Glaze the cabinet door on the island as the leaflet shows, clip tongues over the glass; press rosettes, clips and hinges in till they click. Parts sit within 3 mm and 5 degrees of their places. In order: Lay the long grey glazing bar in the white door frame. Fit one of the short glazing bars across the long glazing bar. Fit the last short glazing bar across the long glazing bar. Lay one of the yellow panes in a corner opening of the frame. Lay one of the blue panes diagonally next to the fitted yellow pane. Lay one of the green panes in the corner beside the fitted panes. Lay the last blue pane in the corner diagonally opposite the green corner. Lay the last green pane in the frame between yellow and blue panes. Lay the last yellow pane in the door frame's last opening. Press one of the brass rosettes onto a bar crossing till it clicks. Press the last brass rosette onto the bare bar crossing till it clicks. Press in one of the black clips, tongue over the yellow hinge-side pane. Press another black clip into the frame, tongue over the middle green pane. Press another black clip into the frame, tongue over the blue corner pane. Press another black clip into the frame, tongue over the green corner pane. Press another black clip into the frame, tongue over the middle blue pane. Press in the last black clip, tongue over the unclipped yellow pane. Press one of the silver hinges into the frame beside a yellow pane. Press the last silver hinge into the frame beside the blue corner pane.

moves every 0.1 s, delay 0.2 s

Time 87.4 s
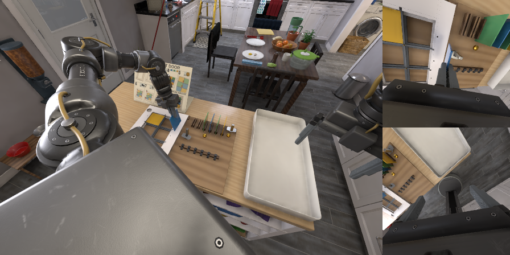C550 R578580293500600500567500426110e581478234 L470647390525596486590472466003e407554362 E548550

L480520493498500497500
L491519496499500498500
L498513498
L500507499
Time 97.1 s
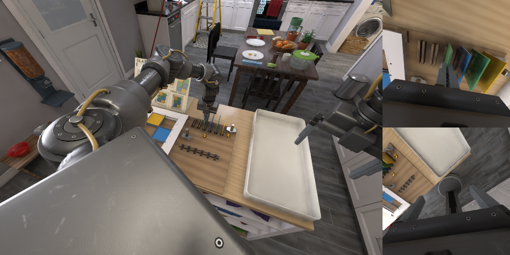C550 R578581293500600500567500426110e581478234 L521662403500600500594500465004e475563375 E548550

L500487499
L500485500
L500482500
L498480500
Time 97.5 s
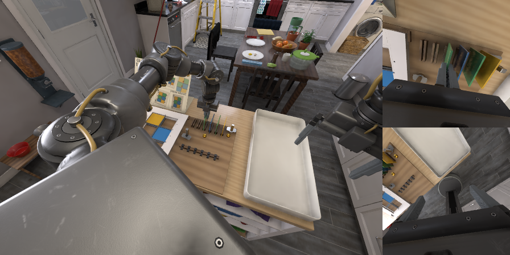C550 R578581293500600500567500426110e581478234 L521658403500600500594501465004e474560375 E548550

L487484501499500498500e480487503
L473491501498499495500
L461497502497499493500
L455500504496500491500
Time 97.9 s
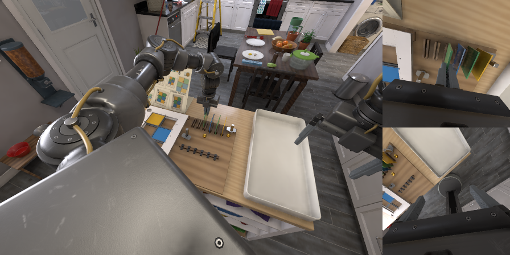C550 R578580293500600500567500426110e580478234 L515650403503600499594497466004e464555377 E548550

L451503504496500491500
L453503503497500491500
L454503502497500492500
L454504503497500492500
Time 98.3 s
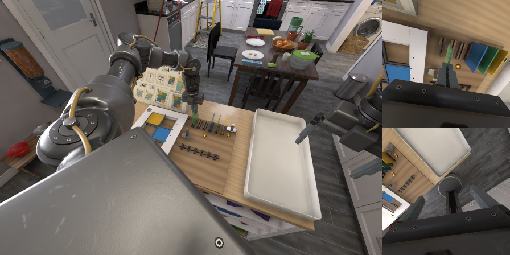C550 R578580293500600500567500426110e581478233 L496651404516599494593483466004e441556375 E548550

L455504503497500492500
L457505503497500492500
L462506502497500493500
L469506502498500494500
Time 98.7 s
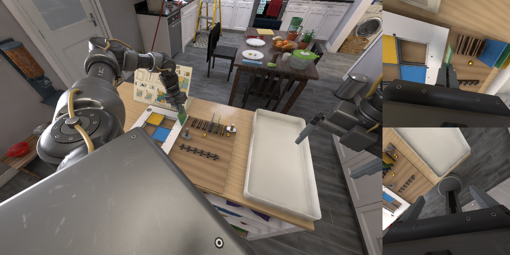C550 R578580293500600500567500426110e580478234 L479653406526596490590472467003e423557370 E548550

L479507502499500496500
L487508501499500498500
L494507500
L498506499
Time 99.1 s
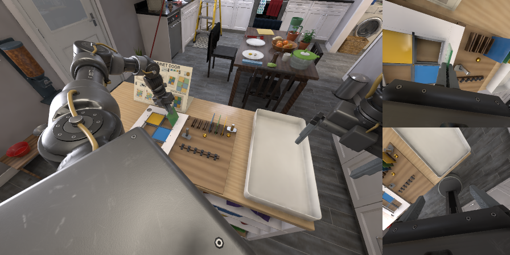C550 R578580293500600500567500426110e581478234 L467656407534593487588464468004e418558368 E548550

L500504499
hold
hold
hold
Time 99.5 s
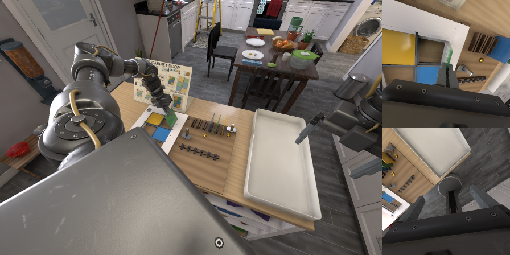C550 R578580293500600500567500426110e580478234 L466658407533593487588464468004e418559368 E548550

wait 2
L500500500
L500502500
L501504500
L501504501
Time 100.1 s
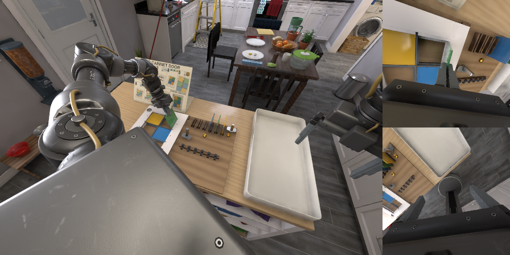C550 R578580293500600500567500426110e581478234 L466659407533593487588464468003e419559368 E548550

L501504503
L501504502
L501504500
L500504499
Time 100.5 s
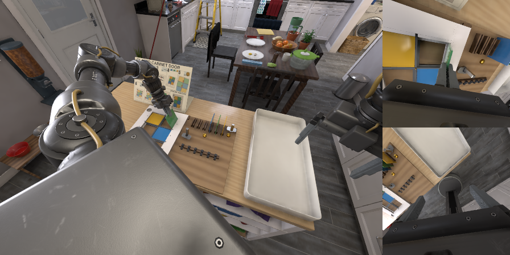C550 R578580293500600500567500426110e580478234 L466661408533593487588464468003e420560368 E548550

L499503499501499499500
L500502499
L500500499500500500500
L500500499
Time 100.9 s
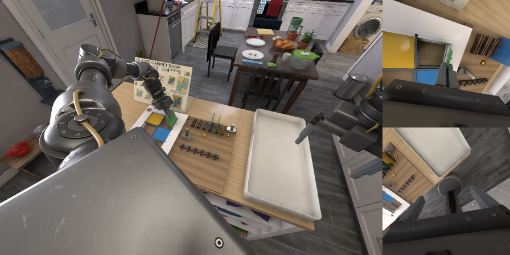C550 R578580293500600500567500426110e581478234 L467662407534593488588464468003e420561368 E548550

hold
L500500500500500500537
hold
hold
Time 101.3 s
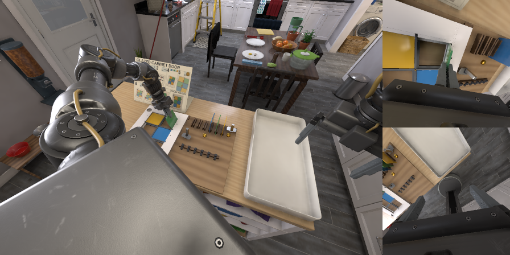C550 R578580293500600500567500426110e580478234 L466662407534593488588464468012e420561368 E548550

hold
hold
hold
L499500500
